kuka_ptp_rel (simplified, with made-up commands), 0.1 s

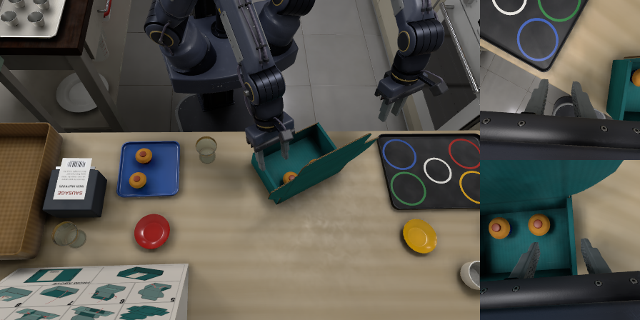R joints -58 44 -50 94 16 37 -3, 547 -46 111, 40 7 -91, 16 -99 0, 59. L joints 0 20 -1 89 -25 57 15, 531 291 153, 26 4 -97, 14 -99 0, 34. Torso joints 480. Base. Camera 834 -274 875, -37 17 -91, 32 94 5

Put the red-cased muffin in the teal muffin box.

R: PTP_REL {A1 -0.70, A2 -4.04, A3 -1.93, A4 3.50, A5 -1.94, A6 -0.58, A7 -1.59}
